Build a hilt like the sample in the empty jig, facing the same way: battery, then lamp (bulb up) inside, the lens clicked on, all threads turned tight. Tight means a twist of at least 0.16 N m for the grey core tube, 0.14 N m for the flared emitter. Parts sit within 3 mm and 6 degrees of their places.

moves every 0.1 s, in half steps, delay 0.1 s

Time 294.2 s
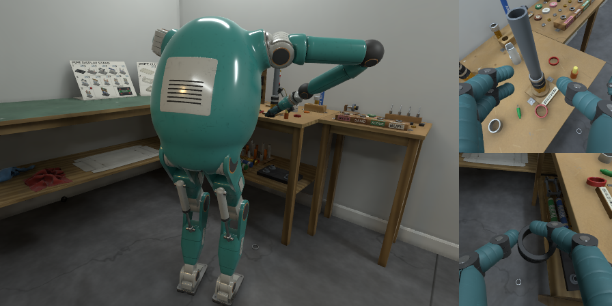C519 R555557598446554564567482572026t500473645i512502644m488529646e626487510 L538509648584553511500520402050t500534645i512467646m488467647e416476631

R515406556501520502500 L421578475498500501500e428522478
R516408553502518499500 L423576474e433518475
R517406554502518499500 L423578474498500501500
R517406554500518500500 L422578477498500501500
R518406553500518500500 L422582477
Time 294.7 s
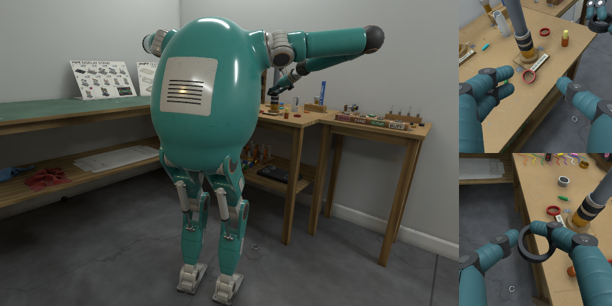C519 R559532612458554573578482559026t500473645i512502644m488529646e626476513 L517529641584554511500519402050t500534645i512467646m488467647e397483625

R517406554500518500500 L424582476
R517408554500518500500 L429584477
R518408556500518500500e495486538 L433590479498500501500
R519410558502518499500e494486543 L437594481
R520412562502518499500e491488553 L441596483
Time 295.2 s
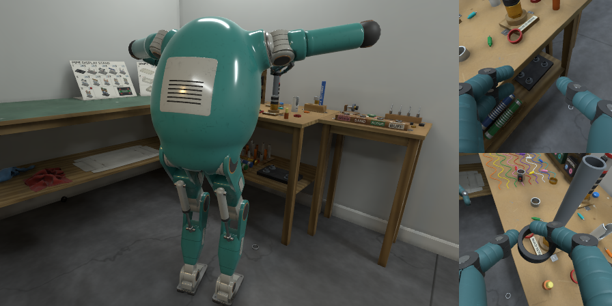C519 R564507627470554578587482546026t500473645i512502644m488529646e625471520 L497552635583554510500518402050t500534645i512467646m488467647e383490616

R520420569500516500500 L447602484
R519430578500514500500 L453604487
R516458587502512499500 L455604488
R511488588502510499500 L457596489
R506514570 L466578490
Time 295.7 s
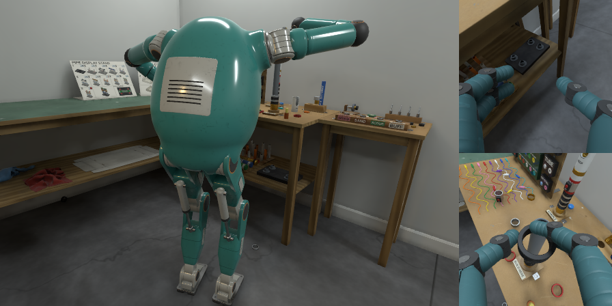C519 R569488646481554582593482533026t500473645i512502644m488529646e621470538 L484578631583554510500518402050t500534645i512467646m488467647e379500612

R503524545 L477554495
R501520519 L488528497
hold
hold
hold
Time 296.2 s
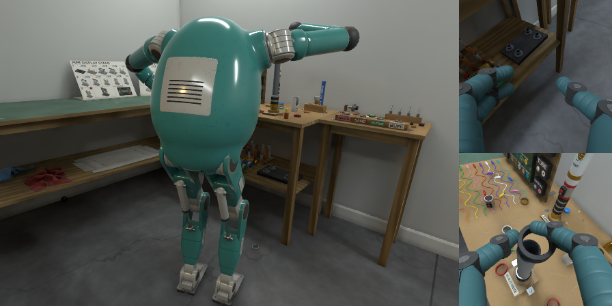C519 R570491657483554582593482531026t500473645i512502644m488529646e619474547 L478591629583554511500518402050t500534645i512467646m488467647e380505611

R487490502
R468482503e490490520
R436494507e481494538 L500500500500502500500
R411518510e472504554
R398532512e463516568
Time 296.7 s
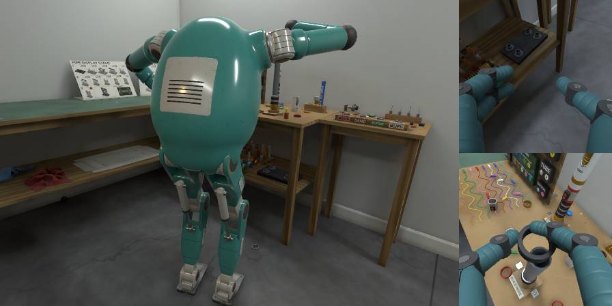C519 R563490657483554582593482531026t500473645i512502644m488529646e617473551 L478591629583555510500518402050t500534645i512467646m488467647e380505611

R395534511e458518569
R402536511e456522566
R415538509e458524557
R435566505e467538543
R452590505e475552530
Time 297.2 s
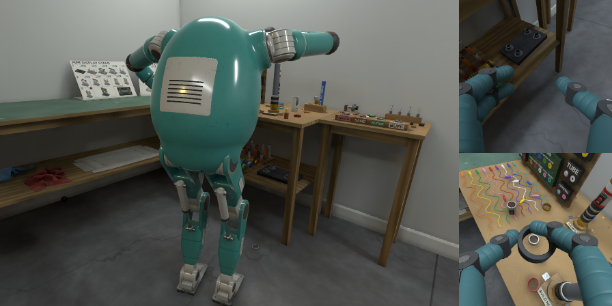C519 R537499660483554582593482531026t500473645i512502644m488529646e606478568 L478591629583555510500518402050t500534645i512467646m488467647e381505612

R468606503e482564520
R478610501e485570510 L500500500
R484614499e488574504
R488610501e487572499
R493616500e488574497
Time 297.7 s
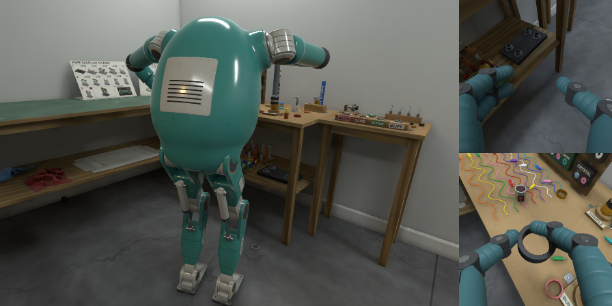C519 R528526661483554582593482531026t500473645i512502644m488529646e601495573 L478591630583555510500518402050t500534645i512467646m488467647e381504612

R493612500e487572492
R496612498e485572489
R497606500e482568486
R499586498e485552489
R500558500e489534491
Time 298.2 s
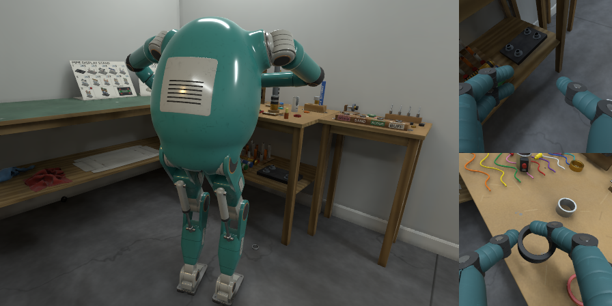C519 R527556661483554582593482531026t500473645i512502644m488529646e597514571 L478591629583555510500518402050t500534645i512467646m488467647e381505612

R500532500
R500510500
hold
hold
hold
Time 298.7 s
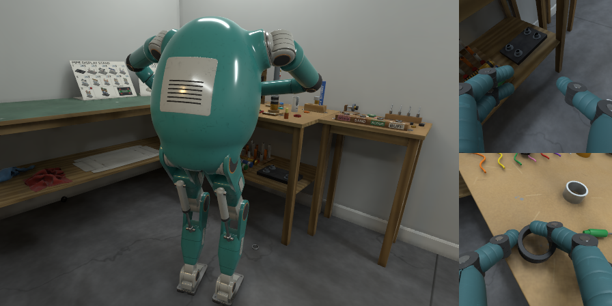C519 R526564661483554582593482531026t500473645i512502644m488529646e595519569 L478591629583555510500518402050t500534645i512467646m488467647e381505612

R500504500
R500508500
R500510500
R500510500
R500510500
R500510500
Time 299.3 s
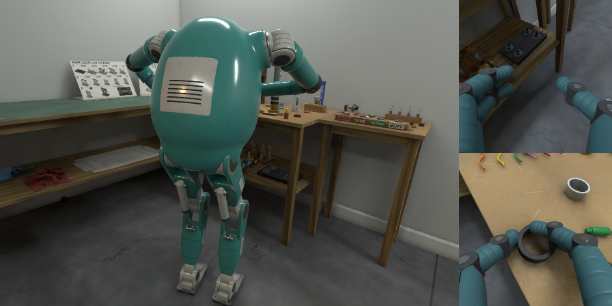C519 R527566661483554582593482531026t500473645i512502644m488529646e595520569 L478591629583555510500518402050t500534645i512467646m488467647e381505612

R500510500
R500510500e498516494
R500500500e500500500
hold
hold
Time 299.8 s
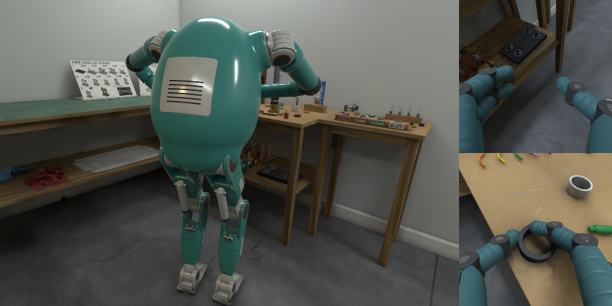C519 R526567661483554582593482531026t500474645i512502644m488530646e594522569 L478591629583555510500518402050t500534645i512467646m488467647e381505612

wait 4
Rt500505499m500492499
Rt500502500m500497500
Rt500499500i500501500m500501500
Rt500498500i500503500m500502500
Rt500497500i500504500m500503500
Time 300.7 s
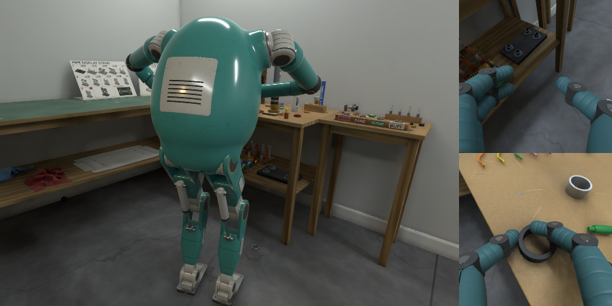C519 R526567661483554582593482531028t500472645i512502644m488532647e594521569 L478591629583555510500518402050t500534645i512467646m488467647e381505612

Rt500496500i500505501m500504500
Rt500489500i500519502m500508500
R500500500t500488500i500526502m500505500
R500500500t500489500i500523502m500501500
Rt500492500m500496500
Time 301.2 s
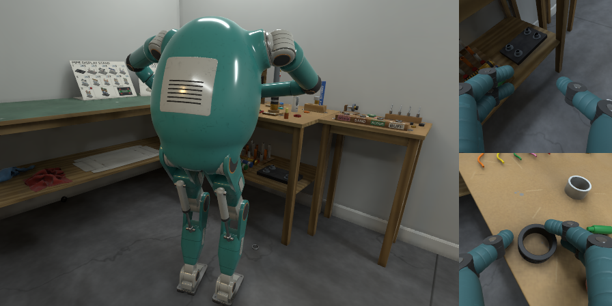C519 R527567662483554582593482531050t500464645i512523646m488538647e594521569 L478591629583555510500518402050t500534645i512467646m488467647e381505612

Rt500494500m500495500
Ri500503500
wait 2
R499502498t500498501
R499500498t500502501i500496500m500495500
Rt500511501i500495500
Rt500512500i500495500m500494500
